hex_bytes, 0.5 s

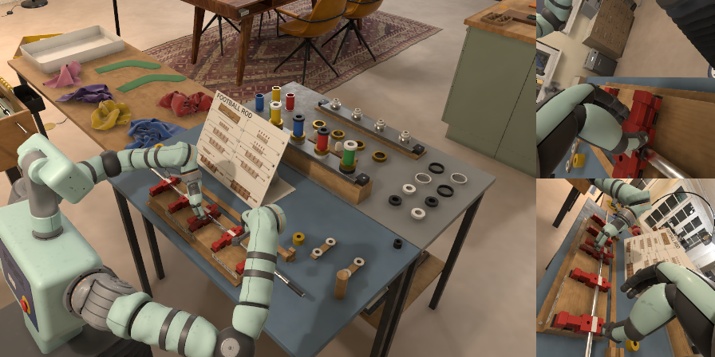R -51 901 846, -4 99 13, -31 -14 94, 49, tips 13 9 104, 18 70 105, 3 70 105. L -221 1021 1054, 18 98 6, -26 -2 97, 24, tips 19 -21 105, 17 -56 105, 3 -58 105. Base. Camera 1089, 0 64 77, 100 0 0

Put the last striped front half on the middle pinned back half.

8048037FE8008008006458008008008008008008008008007E47DC83680B7FB81BE3F800800800800800800800800800800800800
